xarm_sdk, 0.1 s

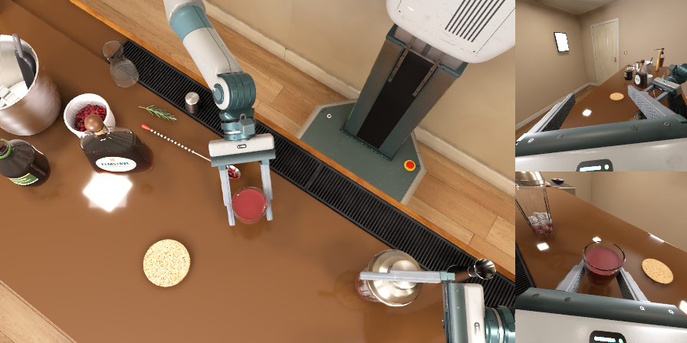R 641 -110 59, 63 59 -50, 68 -73 0, 67. L 707 163 239, 51 -85 -14, -85 -52 5, 128. Camera 810 15 961, -27 -18 -95, -57 82 1
right.set_servo_cartesian([641.3, -109.9, 58.9, -179.9, -60.0, 42.9])
right.set_gripper_position(447)
left.set_servo_cartesian([707.4, 163.2, 238.8, 159.3, -81.7, -37.8])
left.set_gripper_position(850)

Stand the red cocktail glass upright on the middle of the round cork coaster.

right.set_servo_cartesian([679.4, -124.7, 68.9, -179.8, -60.0, 37.8])
right.set_gripper_position(381)
left.set_servo_cartesian([707.3, 163.2, 238.8, 159.6, -81.8, -38.2])
